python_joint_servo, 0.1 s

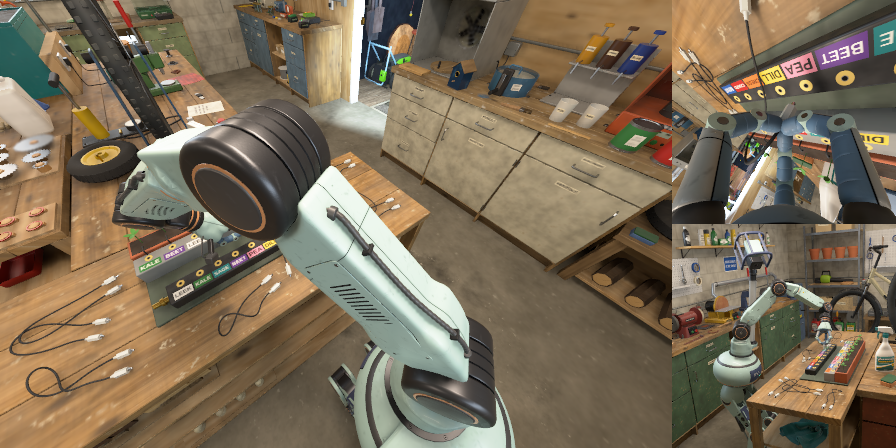R joints -30 32 86 -38 72 14, 498 146 1000, 11 -54 -83, 84 50 -21, 1, tips 0 -10 133, 5 3 130, -8 6 133. Torso joints 266. Base. Camera 35 165 1509, 50 -37 -78, -60 -80 0
arm.servo_j([-0.532, 0.560, 1.494, -0.661, 1.255, 0.247])
arm.gripper.move(0.001)
arm.move_thumb(0.000, -0.010, 0.133)
arm.move_index(0.005, 0.003, 0.130)
arm.move_middle(-0.008, 0.006, 0.133)
torso.move(0.266)
base.move(0.000, 0.000, 0.000)

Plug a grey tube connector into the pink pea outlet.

arm.servo_j([-0.529, 0.570, 1.500, -0.666, 1.238, 0.255])
arm.gripper.move(0.000)
arm.move_thumb(0.000, -0.001, 0.127)
arm.move_index(-0.003, -0.002, 0.124)
arm.move_middle(0.003, -0.001, 0.124)
